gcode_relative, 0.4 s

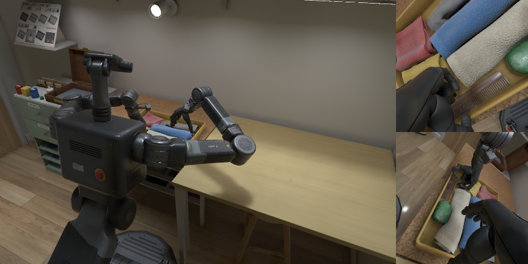R 426 -131 905, 0 0 -100, 11 99 0, 96, tips 15 -10 124, 21 103 125, 4 104 126, -13 104 122, -28 99 105. L 402 128 799, -50 1 -87, -87 1 50, 29, tips 16 -16 107, 16 -77 108, 6 -44 74, -10 -41 65, -21 -39 59. Base. Camera -577 -663 1602, 77 34 -54, 40 -92 -1

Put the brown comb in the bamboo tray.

T2 G91 G1 X-0.5 Y-0.8 Z10.8 A0.0 B0.0 C0.0 S28.6
